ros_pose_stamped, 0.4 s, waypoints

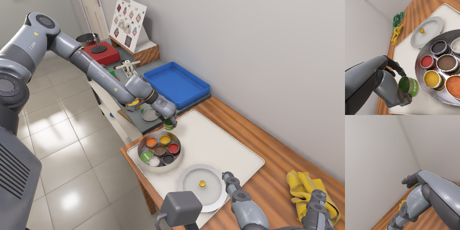R 563 -125 1261, 49 76 -43, 84 -54 -1, 96, tips 17 -13 122, 29 106 123, 6 107 125, -18 107 121. L 504 375 915, 19 17 -97, -76 65 -3, 27, tips 16 -15 123, 26 -73 125, 6 -44 64, -13 -41 57. Base. Camera 411 -214 1543, 13 70 -70, 97 -23 -5
right_pose: {position: {x: 0.5625, y: -0.1251, z: 1.2606}, orientation: {x: -0.746, y: -0.400, z: -0.465, w: 0.259}}
right_gripper: {position: 0.0960}
right_thumb: {thumb_x: 0.0168, thumb_y: -0.0127, thumb_z: 0.1219}
right_index: {index_x: 0.0291, index_y: 0.1060, index_z: 0.1235}
right_middle: {middle_x: 0.0056, middle_y: 0.1070, middle_z: 0.1246}
right_ring: {ring_x: -0.0180, ring_y: 0.1068, ring_z: 0.1211}
left_pose: {position: {x: 0.5036, y: 0.3746, z: 0.9149}, orientation: {x: -0.414, y: 0.901, z: 0.039, w: 0.121}}
left_gripper: {position: 0.0271}
left_thumb: {thumb_x: 0.0160, thumb_y: -0.0148, thumb_z: 0.1235}
left_index: {index_x: 0.0259, index_y: -0.0729, index_z: 0.1249}
left_middle: {middle_x: 0.0056, middle_y: -0.0440, middle_z: 0.0640}
left_ring: {ring_x: -0.0134, ring_y: -0.0413, ring_z: 0.0568}
base: {forward: 0.0000, left: 0.0000, turn_left: 0.000}

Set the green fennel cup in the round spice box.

right_pose: {position: {x: 0.5627, y: -0.1251, z: 1.2606}, orientation: {x: -0.746, y: -0.400, z: -0.465, w: 0.259}}
left_pose: {position: {x: 0.4685, y: 0.3501, z: 0.9192}, orientation: {x: -0.316, y: 0.941, z: 0.026, w: 0.118}}
left_gripper: {position: 0.0122}
left_thumb: {thumb_x: 0.0183, thumb_y: -0.0291, thumb_z: 0.1216}
left_index: {index_x: 0.0249, index_y: -0.0590, index_z: 0.1219}
left_middle: {middle_x: 0.0056, middle_y: -0.0450, middle_z: 0.0635}
left_ring: {ring_x: -0.0134, ring_y: -0.0432, ring_z: 0.0560}
base: {forward: -0.0002, left: 0.0000, turn_left: 0.000}
